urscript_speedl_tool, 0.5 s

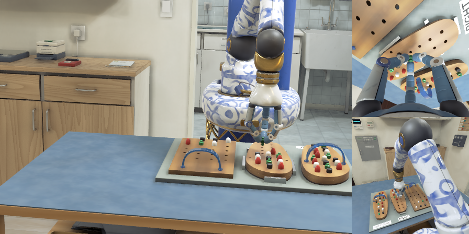R 244 389 1393, -1 100 0, 96 1 28, 9, tips 0 -12 146, 12 7 146, -11 6 146. Base. Camera 1269, 1 24 97, 100 -3 0

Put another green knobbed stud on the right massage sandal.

speedl(in_tool([0.000, 0.001, 0.014, -0.01, -0.01, -0.02]), a=5)
rq_move(255)
set_thumb([0.000, 0.000, 0.000])
set_index([0.000, 0.000, 0.000])
set_middle([0.000, 0.000, 0.000])
set_base([0.000, 0.000, 0.000])
